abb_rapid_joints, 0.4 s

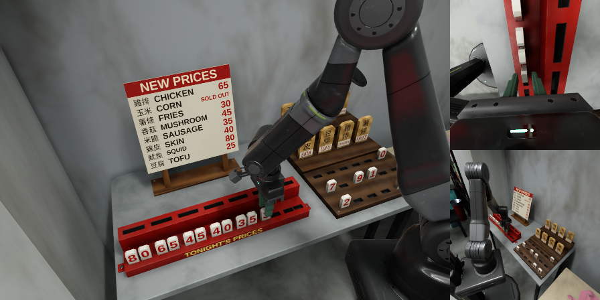R joints -67 38 108 0 35 -44, 269 333 42, 0 0 -100, 93 36 -1, 28. Torso joints 490. Base. Camera -294 399 685, 79 5 -61, 3 -100 -5
MoveAbsJ [-67.2,37.8,107.6,0.3,34.9,-44.0], vmax, fine, tool0;
g_MoveTo 28.2;
Set_torso [490.3];
Set_base [0.0,0.0,0.0];

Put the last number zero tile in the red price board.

MoveAbsJ [-62.0,31.7,109.2,0.2,39.3,-49.2], vmax, fine, tool0;
Set_base [-0.2,0.0,0.0];
